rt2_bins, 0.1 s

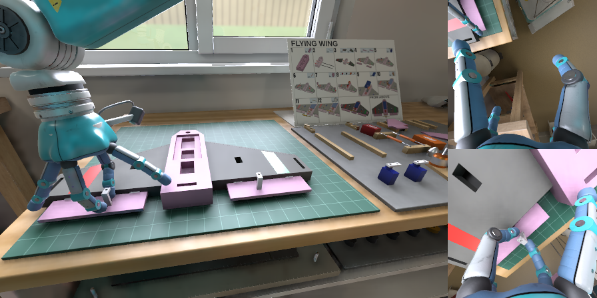R 435 24 33, -15 -6 -99, -94 31 13, 16, tips 0 -16 123, 95 0 109, 0 14 124, -93 0 112. L 401 255 196, 1 1 -100, -97 -23 -1, 122, tips 0 68 123, 93 0 111, 0 -68 123, -96 0 109. Base. Head -26 28. Camera 159 -41 231, 79 -40 -46, -45 -90 0

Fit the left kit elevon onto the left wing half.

0 129 131 128 128 128 128 221 128 128 128 128 128 128 128 128 128 127 128 127 128 128 128 128 128 128 9 128 128 128 128 128 128 128 128 128 128 128 128 128 128 128 128 128
